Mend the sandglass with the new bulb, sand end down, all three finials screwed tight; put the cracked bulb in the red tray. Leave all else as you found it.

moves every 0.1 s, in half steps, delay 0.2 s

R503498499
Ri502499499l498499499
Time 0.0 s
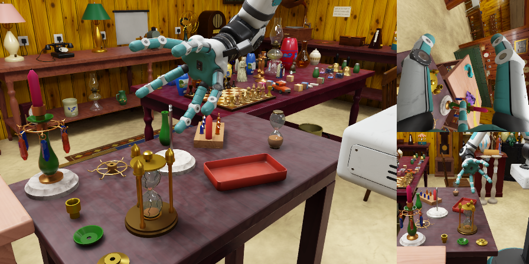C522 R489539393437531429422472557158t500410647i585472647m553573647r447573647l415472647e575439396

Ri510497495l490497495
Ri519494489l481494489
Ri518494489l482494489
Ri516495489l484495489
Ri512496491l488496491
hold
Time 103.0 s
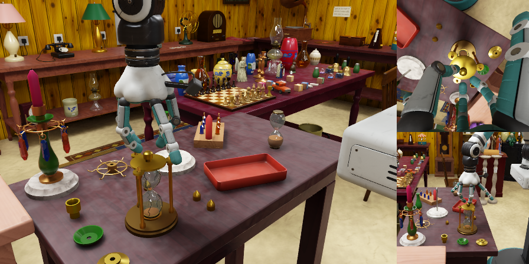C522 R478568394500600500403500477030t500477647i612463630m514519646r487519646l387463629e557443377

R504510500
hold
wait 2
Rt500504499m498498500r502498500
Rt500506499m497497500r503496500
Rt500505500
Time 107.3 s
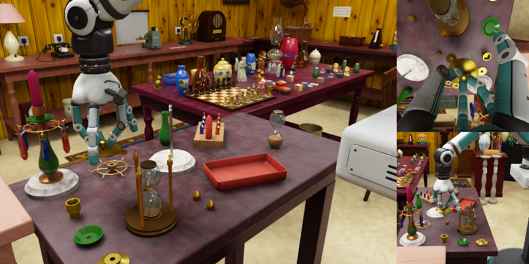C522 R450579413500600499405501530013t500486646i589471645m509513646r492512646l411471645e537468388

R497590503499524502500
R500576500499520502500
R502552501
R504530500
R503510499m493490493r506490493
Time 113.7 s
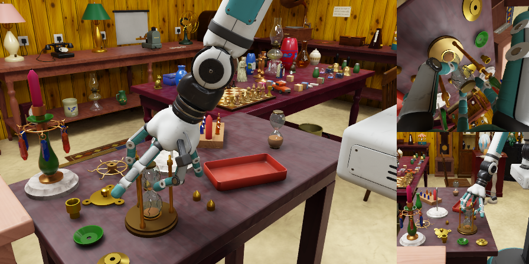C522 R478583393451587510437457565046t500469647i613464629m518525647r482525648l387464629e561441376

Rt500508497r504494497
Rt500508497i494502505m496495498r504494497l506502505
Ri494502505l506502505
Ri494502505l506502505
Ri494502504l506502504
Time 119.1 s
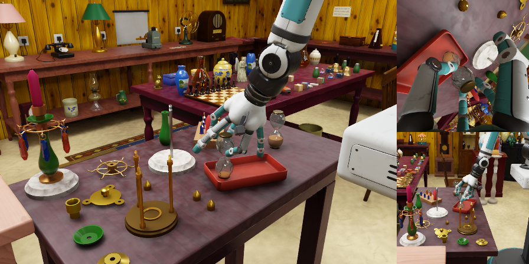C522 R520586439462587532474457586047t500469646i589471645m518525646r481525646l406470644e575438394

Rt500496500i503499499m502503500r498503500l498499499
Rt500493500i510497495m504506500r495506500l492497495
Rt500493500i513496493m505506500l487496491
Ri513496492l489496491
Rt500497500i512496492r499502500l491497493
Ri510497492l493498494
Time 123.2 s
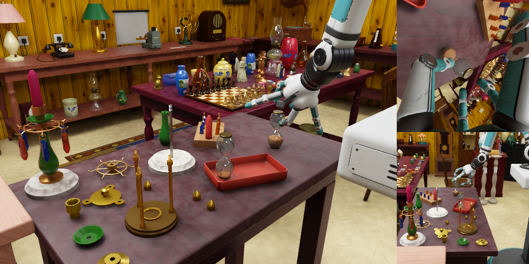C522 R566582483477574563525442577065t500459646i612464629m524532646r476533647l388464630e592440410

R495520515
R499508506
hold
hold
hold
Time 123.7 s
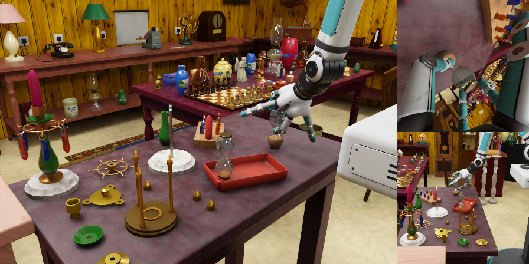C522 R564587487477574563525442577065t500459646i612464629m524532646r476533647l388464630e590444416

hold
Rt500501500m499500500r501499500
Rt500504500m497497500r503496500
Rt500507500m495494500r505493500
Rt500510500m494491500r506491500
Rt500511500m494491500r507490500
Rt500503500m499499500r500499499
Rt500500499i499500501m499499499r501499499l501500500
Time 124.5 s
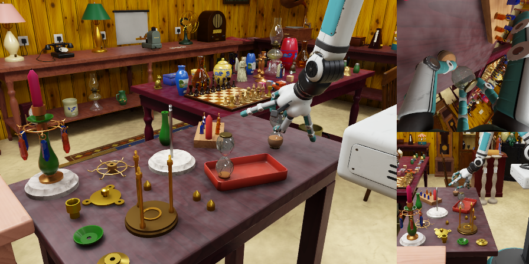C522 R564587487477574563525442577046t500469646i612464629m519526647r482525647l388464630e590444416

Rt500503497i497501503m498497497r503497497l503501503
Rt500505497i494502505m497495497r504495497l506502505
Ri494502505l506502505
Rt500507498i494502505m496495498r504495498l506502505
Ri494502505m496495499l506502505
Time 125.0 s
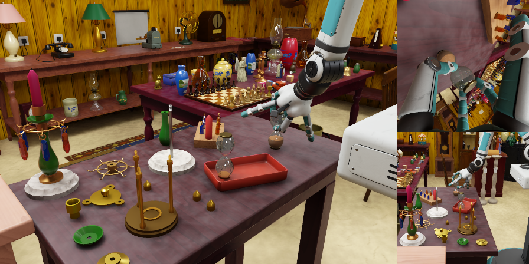C522 R564587487477574563525442577045t500469645i608465633m518525645r482524645l394465635e590444416

Ri494502504
R501494498i494502504
R501480498i494502504
R501462498i493502504
R495440491500498500500i493502504
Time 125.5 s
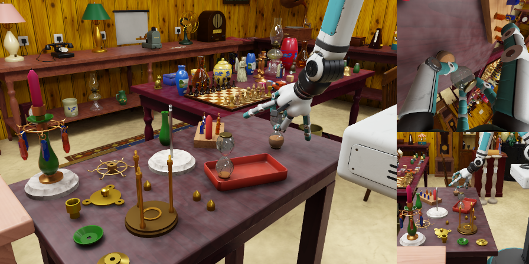C522 R564585487477574563525442577044t500470646i599468639m518525646r482524646l400467640e591443414

R486422483500496500500i493502504
R470420464500490500500
R457426449500486500500i496502502
R448436441499482502500
R442444436499480502500
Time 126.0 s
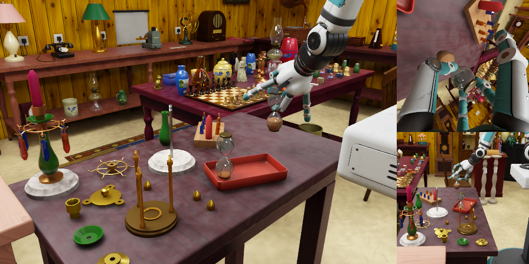C522 R558566480473574562519442579044t500470646i591470644m518525646r482524646l400467640e596432394

R439452432500478500500
R436458429500476500500
R434464428500476500500
R432468429499476502500
R430472428497474501500
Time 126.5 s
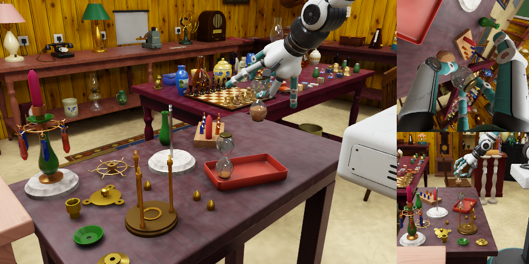C522 R540554461461574555503442581044t500470646i589471645m518525646r482524646l400467640e602427375

R430474428498474499500
R429476425500474500500
R431478422499474502500
R431482420499474502500
R429484421499472502500
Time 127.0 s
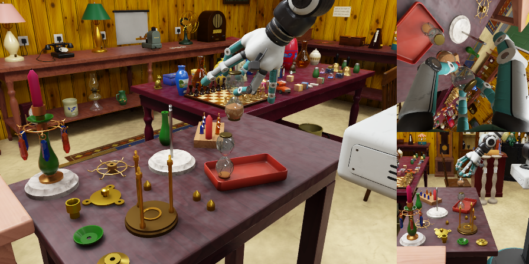C522 R521547440450575544484442580044t500470646i589471645m518525646r482524646l400467640e607426367

R427484420499472502500m496494497r504496498
R427486420499474502500
R427490420499474502500
R425494419500474500500
R425496419500476500500
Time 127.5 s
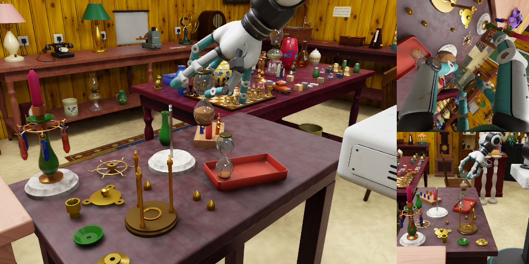C522 R502543419440574530465442573044t500469646i589471645m518524646r482524646l400467640e606426367

R427498420499476502500
R431504422499478502500
R437508427499480502500
R453514445499486502500
R470518464500490500500
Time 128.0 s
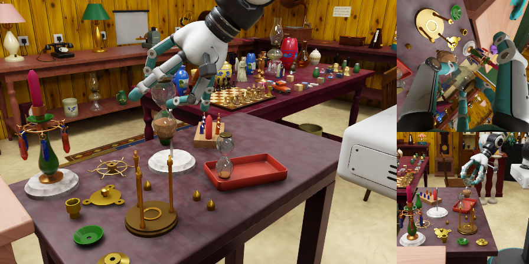C522 R483543399435574517450442564044t500469646i589471645m518524646r482524646l400467640e596427369

R487512481
R497504492m497495498r503497499
R501498498499500502500
hold
R503502499
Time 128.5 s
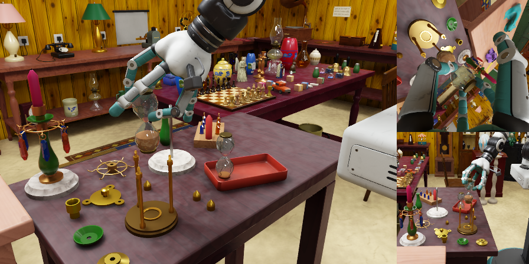C522 R478546394434574514448442562045t500469646i589471645m518525646r482524646l400467640e591428370

R503516499
R502532501
R502550501
R502560501
R502564501
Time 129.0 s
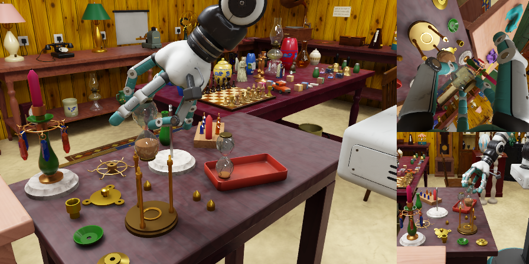C522 R478553393434574514448442563045t500470646i589471645m518525646r482524646l400467640e585430371

R502564501
R504564500
R504562500
R503560499
R503554499
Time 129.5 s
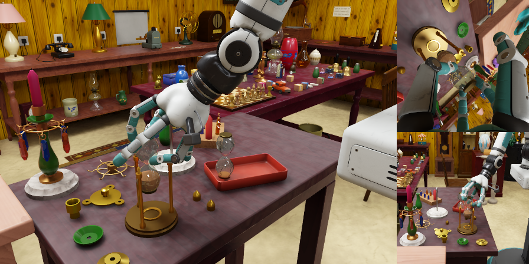C522 R478572393434574514448442562045t500470646i589471645m518525646r482524646l400467640e569436374

R503538499
R502522501
R504514502
R504512500
R503506499
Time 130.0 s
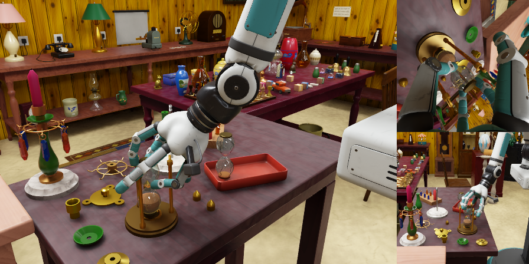C522 R478582393434574514448442562045t500470646i589471645m518525646r482524646l400467640e559442376

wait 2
Rt500505498m497496498
Rt500502499m499499499r501499499
Rt500499500m500501500r500501500
Rr499501500
Rt500499500m501501500
Rt500499500r499501500
Rt500497500m502502500r498503500
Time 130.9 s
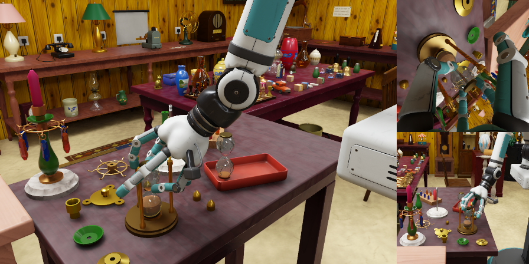C522 R478583393434574514448442562048t500468646i589471645m519526646r481525646l400467640e558443376

Rt500493500i508497496m504505500r496507500l496499497
Rt500493500i513495492m504506500r495507500l493498495
Ri513495492
Ri513496491l494498495
Ri509497493
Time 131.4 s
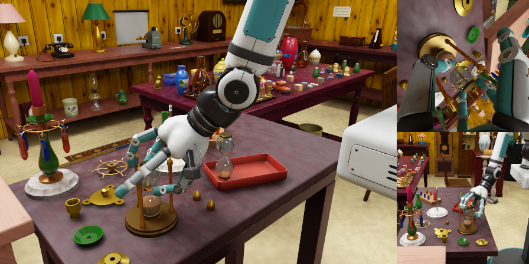C522 R478583393434574514448442562063t500460646i599468639m523531646r477532646l395466636e558443376

Ri508498494l496499497
Ri505498496l496499497
Ri504499497l496499497
Ri503499498l496499496
hold
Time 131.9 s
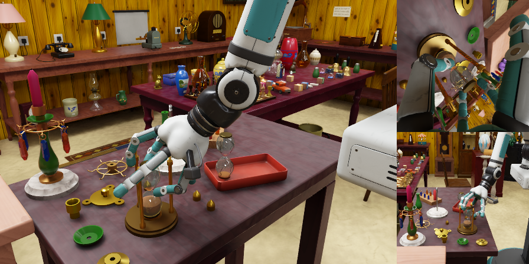C522 R478583393434574514448442562065t500460646i611464631m524532646r476533646l391465633e558443376

R504496500m500499500r501499500l497499497
R514482498t500504500m497497500r503497500
R527466495t500507500m495494500r505494500
R534454494t500510500m494492500r506492500
R533450495500498496500t500511500m494491500r506491500
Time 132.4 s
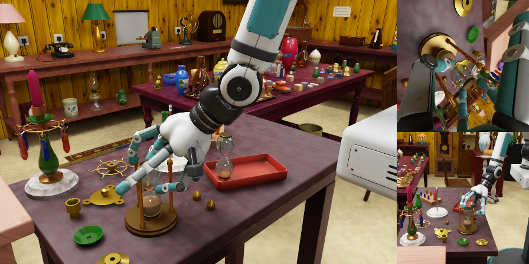C522 R481579393434574514448442562058t500463646i613463629m521530646r478530646l387464629e563440376

R514450502501498489500t500511500m494491500r506491500
R490450511501496483500t500502499m499498499r501498499l501500501
R468450522500496476500t500499500m500500501r501500500l500499500
R454450534501496474500t500501500m499499500r501499500
R440456538500494471500t500500501m499500500r501500500l501500500
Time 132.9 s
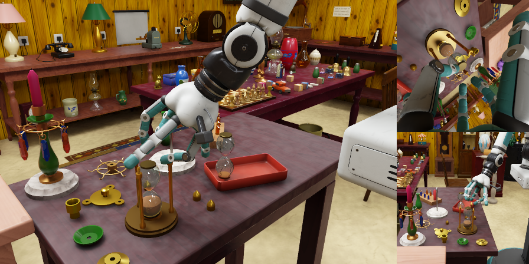C522 R481566395444582513439449561038t500473646i613463629m516522646r484522646l387463629e576433373

R428466546497494468500t500504499i499500501m498497498r502497499l502501502
R420484549496492465500t500501500i500500499m499498500r501498500l500501500
R421508547496492465500m501500500r499500500l499500499
R430532542495492467500t500502499i499500500m499498499r501498499l501501501
R439554536495490469500t500501501i502499498m499499501r501499501l499500499
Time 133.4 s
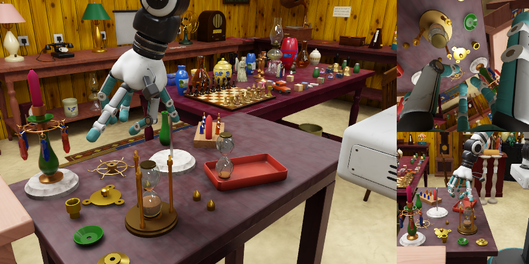C522 R462561406471595508423471557033t500476646i611464631m515520646r486520646l388464630e560442379

R450570527494488471500t500501500i503499497m499499500r501499500l499500500
R465582519494488471500t500503499i502500498m498497499r502497499l503501503
R476586513494490475500t500499500i504499497m500501500r500501500l500499500
R485590508497494488500t500502499i503499497m499499499r501498499l501500500
R493582506t500498501i505498496m501501501r499501501l497499497
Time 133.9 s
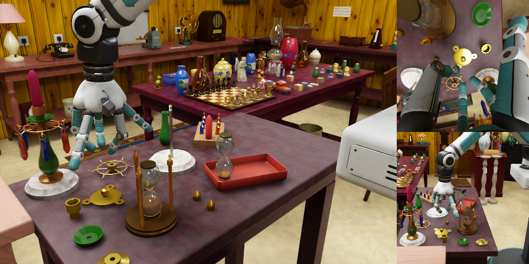C522 R450582413499600500413499549028t500478645i608465633m513518645r487518646l390464632e536469388

R499564502t500500501m500500501r500500501l498500498
R502540501t500503499i501500499m498498499r502498499l502501502
R503516499t500508497i495502504m496494497r504494497l506502505
Rt500499500i501500499m500500501r500500501l499500499
Rm502502502
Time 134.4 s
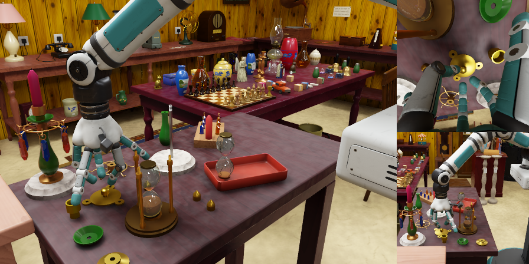C522 R448597414500600500412500548024t500480645i611464631m512517645r488516645l390464632e531479389

Rt500495502r498503502
hold
R502500501
R502514501
R503528499
R503532499
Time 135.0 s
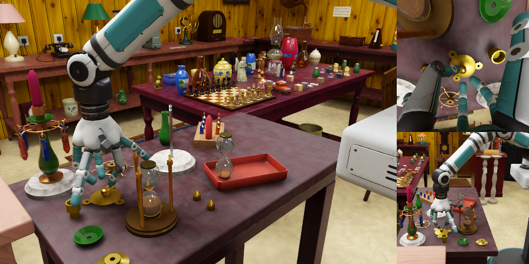C522 R448598414500600500412500548029t500477646i612464629m513518647r487518647l387464629e530480389

R503524499
R504512500
hold
hold
hold
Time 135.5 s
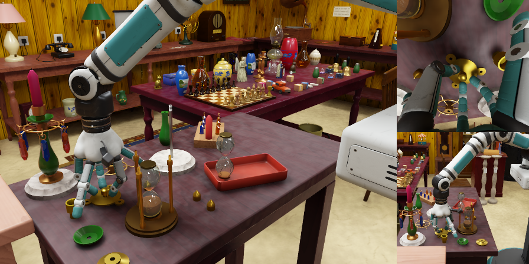C522 R449604414500600500412500548030t500477646i612464629m514518647r487518647l387464629e529483390

hold
Rm499499500r501499500
Rt500504501m497496500r503496500
hold
Rt500505500m496495500r503495500
Rt500506500m496495500r503495500
Rt500506500m496495500r503495500
Rt500505499r501499499
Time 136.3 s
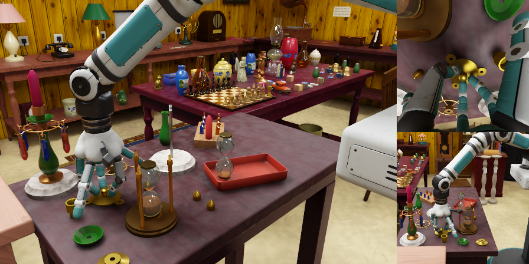C522 R449604414500600500412500548019t500482647i612464629m510514647r490514647l387464629e529483390

Rt500503498m497497498r503497498l500500501
Rt500508495i496501504m495493495r506493495l504501503
Rt500513492i494502505m492489492r509489493l506502505
Rt500514491m492489491r509489492l508502507
Ri494502505m492489492l506502505
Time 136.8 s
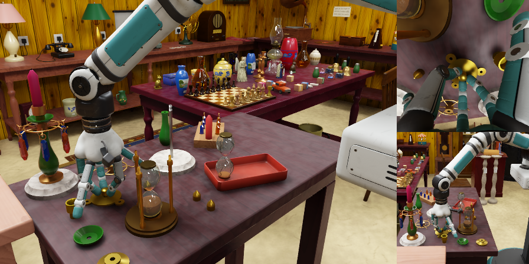C522 R449604414500600500412500548014t500485647i611464631m508512647r491512647l390464632e529483390

Ri494502505r508490493l504501503
Rt500513492i494502504m492490493l503501502
Ri494502504l503501502
Ri494502504
Ri493502504l503501502
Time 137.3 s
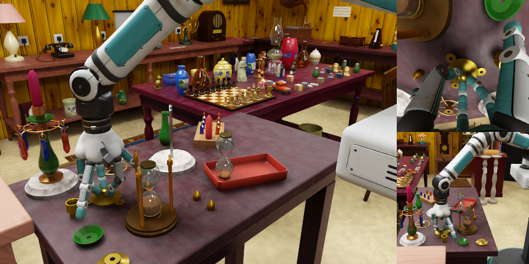C522 R449604414500600500412500548013t500485646i601467639m508511647r491511647l399467639e529483390

R500494500
Ri495502503l503501502
Ri495502503
hold
hold
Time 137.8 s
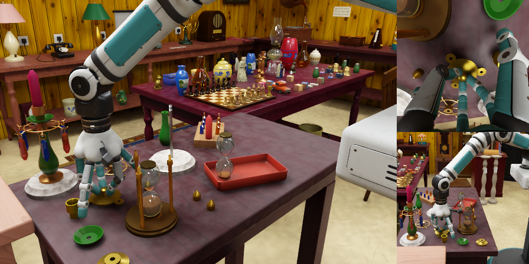C522 R448604414500600500412500548013t500485646i593470643m508511647r491511647l402468641e529483390

R504476500500498500500
R504454500500494500500
R505428498500486500500
R506410496500478500500
R510396493500474500500
